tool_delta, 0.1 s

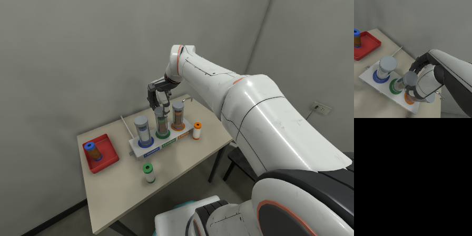R -80 401 506, 1 100 -1, -64 1 77, 52, tips 21 30 177, 34 102 178, 9 103 178, -14 60 80, -31 60 72. Camera 609, 0 67 75, 100 0 0

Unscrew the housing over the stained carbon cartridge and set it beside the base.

R500500499500501472485t503539489i498480495m500480494r500500500l501500500
